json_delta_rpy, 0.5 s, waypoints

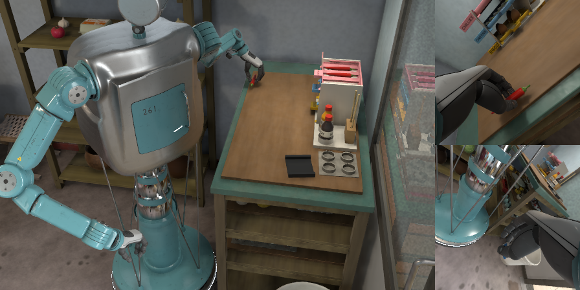R 251 -237 699, 0 0 -100, -10 100 0, 19, tips 15 30 124, 24 64 125, 6 64 126. L -173 701 831, -1 0 -100, -80 -60 1, 13, tips 15 -31 124, 23 -59 126, 7 -60 125. Base. Camera 1176 -621 1836, -63 51 -59, 64 77 -3

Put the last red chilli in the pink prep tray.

{"right": {"position": {"x": 0.1, "y": -0.1, "z": -0.1}, "thumb": {"thumb_x": 0.1, "thumb_y": -0.4, "thumb_z": 0.2}, "index": {"index_x": 0.0, "index_y": -0.1, "index_z": 0.0}, "middle": {"middle_x": 0.0, "middle_y": 0.1, "middle_z": 0.0}}, "left": {"position": {"x": 131.3, "y": -19.5, "z": 154.5}, "rotation": {"roll": 0.2, "pitch": -0.4, "yaw": 7.7}, "grip": 0.00, "thumb": {"thumb_x": 0.3, "thumb_y": -6.9, "thumb_z": -1.6}, "index": {"index_x": -0.7, "index_y": 3.8, "index_z": -1.1}, "middle": {"middle_x": -0.2, "middle_y": 3.2, "middle_z": -1.5}}}
